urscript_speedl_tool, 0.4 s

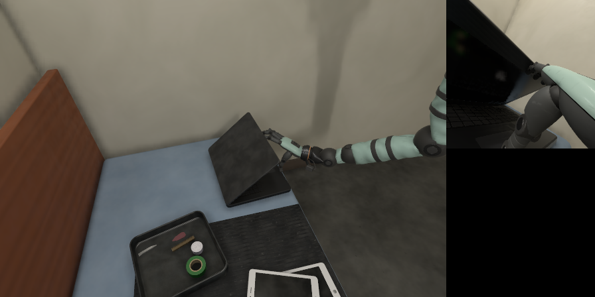R 120 747 821, -81 57 17, -46 -78 42, 96, tips 16 -38 106, 29 131 106, 5 133 106, -19 132 103, -45 125 81. Base. Camera 828, -6 65 76, 100 9 0

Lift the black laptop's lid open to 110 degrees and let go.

speedl(in_tool([0.004, -0.011, -0.032, 0.00, 0.00, 0.00]), a=5)
rq_move(0)
set_thumb([0.016, 0.088, 0.064])
set_index([-0.005, -0.060, 0.041])
set_middle([0.000, -0.026, 0.014])
set_ring([0.003, -0.014, 0.014])
set_little([0.004, -0.012, 0.015])
set_base([0.000, 0.000, 0.000])
